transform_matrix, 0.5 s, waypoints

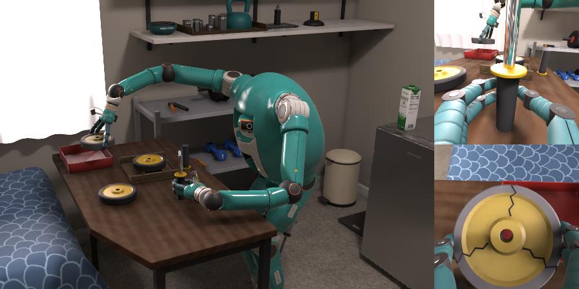R 706 -331 134, 43 5 -90, 10 -100 0, 126, tips 0 -81 142, 12 80 142, -12 80 143. L 497 133 73, 11 -99 -9, -99 -11 1, 25, tips 0 22 145, 12 -20 146, -12 -20 146. Base. Camera 1175 1773 893, -43 -84 -35, -89 45 1
right matrix: 0.898 0.096 0.430 0.706 0.084 -0.995 0.045 -0.331 0.433 -0.004 -0.901 0.134; gripper: 0.126; thumb: 0.000 -0.081 0.142; index: 0.012 0.080 0.142; middle: -0.012 0.080 0.143
left matrix: 0.021 -0.994 0.110 0.497 -0.091 -0.111 -0.990 0.133 0.996 0.010 -0.093 0.073; gripper: 0.025; thumb: 0.000 0.022 0.145; index: 0.012 -0.020 0.146; middle: -0.012 -0.020 0.146
base: 0.000 0.000 0.000

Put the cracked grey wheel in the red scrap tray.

right matrix: 0.890 -0.109 0.442 0.745 -0.098 -0.994 -0.048 -0.416 0.445 0.000 -0.896 0.104; thumb: 0.000 -0.056 0.150; index: 0.012 0.059 0.149; middle: -0.012 0.058 0.150
left matrix: 0.021 -0.994 0.110 0.497 -0.093 -0.111 -0.989 0.133 0.995 0.011 -0.094 0.072; gripper: 0.011; thumb: 0.000 -0.001 0.136; index: 0.012 0.000 0.139; middle: -0.012 0.000 0.138
